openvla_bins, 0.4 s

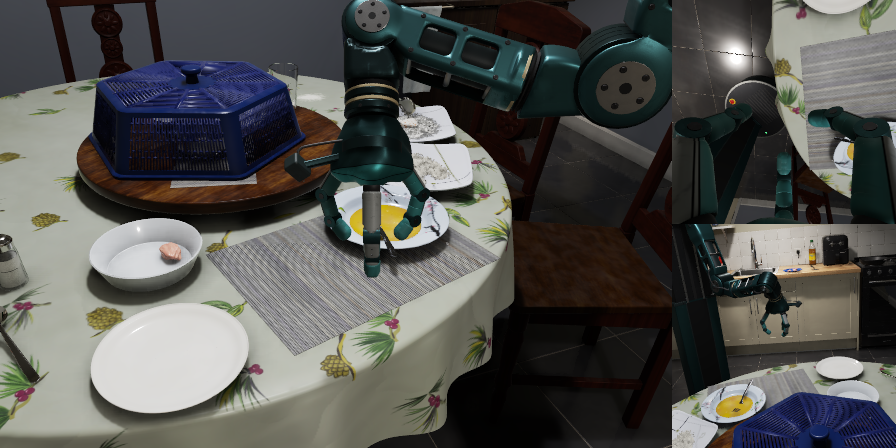R 44 20 680, 4 86 51, 6 -51 86, 70, tips 0 -51 153, 34 20 147, -34 20 147. Camera 549, 2 -85 -52

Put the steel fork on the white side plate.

140 90 194 124 214 174 65 128 140 116 119 122 124 137 123 124
